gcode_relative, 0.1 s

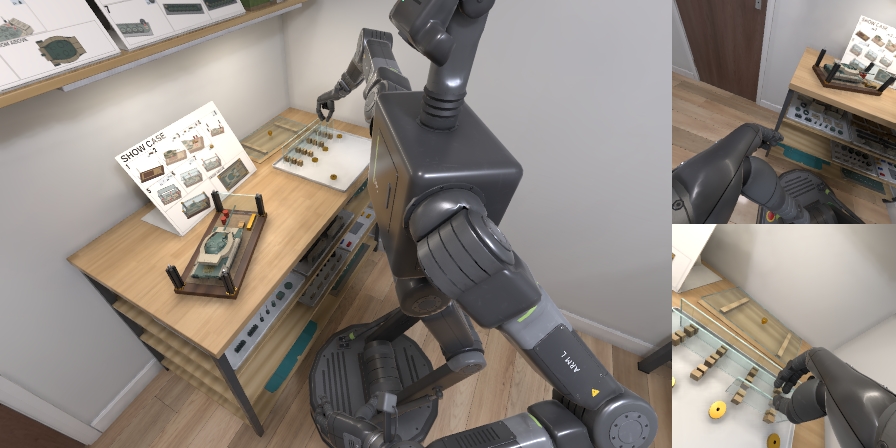R 108 -850 123, 6 -3 -100, 82 -57 7, 7, tips 15 36 124, 24 58 125, 6 58 125, -10 40 66, -21 39 60. L 153 257 55, -21 -72 -66, -97 9 21, 96, tips 15 12 123, 21 -106 124, 4 -106 125, -13 -107 122, -28 -104 102. Base. Camera 214 495 804, -8 -71 -70, -99 11 1

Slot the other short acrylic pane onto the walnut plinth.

T1 G91 G1 X-0.5 Y-0.2 Z-1.4 A-0.1 B-0.1 C-0.6 S6.8
T2 G91 G1 X0.0 Y-0.3 Z0.1
